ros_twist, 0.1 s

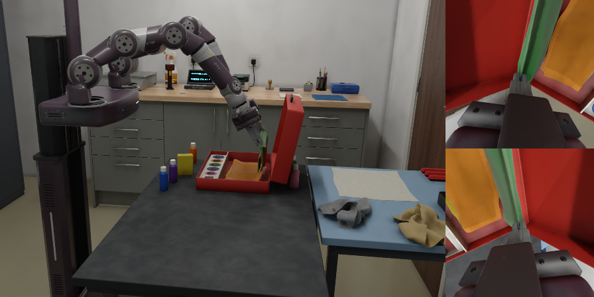R 641 -33 176, 49 -1 -87, 87 -1 49, 4. L 645 163 177, 62 -3 -78, -78 1 -62, 4. Base. Camera 668 -1562 586, -10 96 -28, 99 11 1

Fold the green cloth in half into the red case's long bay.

right_twist: {linear: {x: 0.015, y: -0.001, z: -0.052}, angular: {x: 0.00, y: 0.00, z: 0.00}}
right_gripper: {position: 0.000}
left_twist: {linear: {x: 0.011, y: -0.003, z: -0.051}, angular: {x: 0.02, y: 0.06, z: -0.01}}
left_gripper: {position: 0.000}
cmd_vel: {linear: {x: 0.000, y: 0.000}, angular: {z: 0.00}}
